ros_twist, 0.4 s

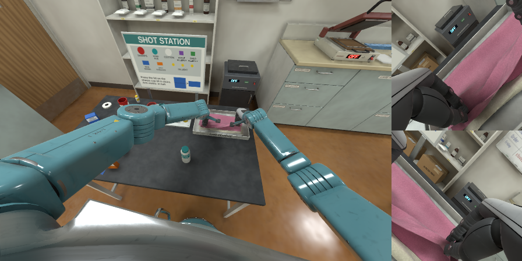R 669 -103 55, 17 2 -99, 97 15 17, 0, tips 15 37 125, 21 50 126, 4 49 126. L 642 77 26, -3 0 -100, -100 -1 3, 0, tips 14 -42 125, 21 -50 125, 4 -47 125. Base. Camera 125 17 609, 61 14 -78, 22 -98 0

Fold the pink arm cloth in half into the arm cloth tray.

right_twist: {linear: {x: 0.000, y: 0.000, z: 0.000}, angular: {x: 0.00, y: 0.00, z: 0.00}}
right_gripper: {position: 0.000}
right_thumb: {thumb_x: 0.000, thumb_y: 0.000, thumb_z: 0.000}
right_index: {index_x: 0.000, index_y: 0.000, index_z: 0.000}
right_middle: {middle_x: 0.000, middle_y: 0.000, middle_z: 0.000}
left_twist: {linear: {x: 0.000, y: 0.000, z: 0.015}, angular: {x: 0.00, y: 0.00, z: 0.00}}
left_gripper: {position: 0.000}
left_thumb: {thumb_x: 0.000, thumb_y: -0.005, thumb_z: -0.002}
left_index: {index_x: 0.000, index_y: 0.003, index_z: 0.000}
left_middle: {middle_x: 0.000, middle_y: 0.000, middle_z: 0.000}
cmd_vel: {linear: {x: 0.000, y: 0.000}, angular: {z: 0.000}}
